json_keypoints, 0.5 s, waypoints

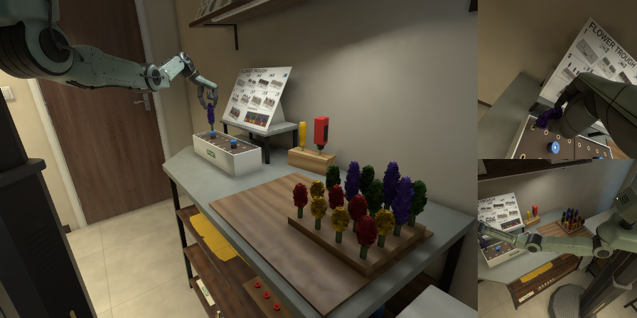R 907 -45 246, 0 0 -100, 61 -80 0, 15, tips 20 32 148, 20 79 150, 8 54 76, -13 51 68. Base. Camera -368 -574 446, 89 27 -35, 26 -96 -8
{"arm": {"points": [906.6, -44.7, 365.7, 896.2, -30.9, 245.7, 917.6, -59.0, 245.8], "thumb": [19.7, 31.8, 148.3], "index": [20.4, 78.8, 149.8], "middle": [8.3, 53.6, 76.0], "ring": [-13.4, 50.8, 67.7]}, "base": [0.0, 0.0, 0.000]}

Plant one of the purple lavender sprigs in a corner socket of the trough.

{"arm": {"points": [905.9, -45.5, 356.0, 900.0, -37.5, 236.0, 912.4, -53.7, 236.0], "thumb": [20.7, 43.3, 145.5], "index": [22.6, 67.3, 146.9], "middle": [8.3, 53.6, 75.9], "ring": [-13.4, 50.4, 68.4]}, "base": [-0.1, 0.0, 0.000]}
